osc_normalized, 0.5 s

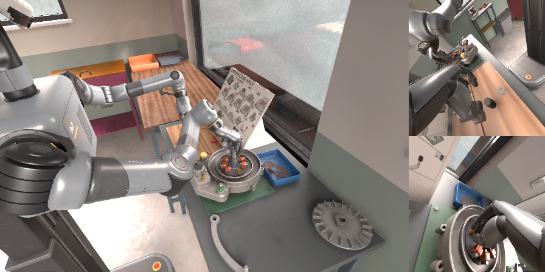R 602 66 99, -6 -18 -98, 84 -54 4, 6, tips 9 35 123, 24 57 125, 6 58 125, -14 42 56. L 484 381 103, -1 1 -100, -1 100 1, 21, tips 17 -20 108, 26 -72 109, 6 -44 75, -13 -40 67. Base. Camera 286 -575 702, 24 78 -58, 93 -35 -8

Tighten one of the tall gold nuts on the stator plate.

[0.004, 0.005, 0.053, -0.002, 0.016, 0.032, 0.55, 0.036, -0.051, 0.006, 0.009, 0.077, 0.005, 0.000, 0.050, 0.001, 0.000, -0.008, 0.036, 0.000, 0.000, 0.000, 0.000, 0.000, 0.000, 0.55, 0.000, 0.000, 0.000, 0.000, 0.000, 0.000, 0.000, 0.000, 0.000, 0.000, 0.000, 0.000, 0.000, 0.000, -0.002]
